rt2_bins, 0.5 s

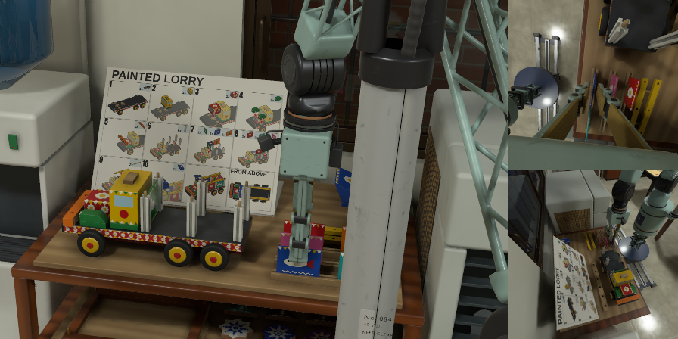R 599 310 85, 0 0 -100, 100 0 0, 20. Camera -606 243 756, 91 12 -40, 15 -99 4

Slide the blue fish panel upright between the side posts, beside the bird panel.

0 128 128 128 128 127 128 254
